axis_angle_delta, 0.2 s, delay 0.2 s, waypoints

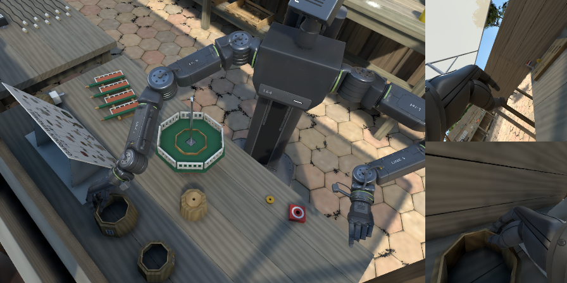R 720 -435 72, 57 10 -82, 34 -93 12, 5, tips 13 30 105, 18 48 106, 2 48 105, -10 47 102, -24 43 92. L 537 324 169, 72 22 -66, -70 23 -68, 8, tips 12 -25 104, 13 -54 106, 5 -37 62, -8 -34 56, -18 -33 50. Base. Camera 950 -10 972, -57 -17 -80, -38 92 8

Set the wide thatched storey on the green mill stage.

right position: -1.1 1.4 5.5; rotation: -0.01 0.01 1.00 5.3; gripper: 0.0; thumb: 0.5 3.9 -2.4; index: -0.3 -2.2 -1.1; middle: 0.2 -0.9 -0.5; ring: 0.0 -0.6 -0.3; little: 0.0 0.1 0.0
left position: 0.0 0.0 0.0; gripper: 0.7; thumb: 0.1 0.1 0.0; index: 0.0 0.0 -0.1; middle: 0.0 0.1 -0.1; ring: 0.0 0.0 -0.1; little: 0.0 -0.1 -0.1
base: 0.0 0.0 0.0
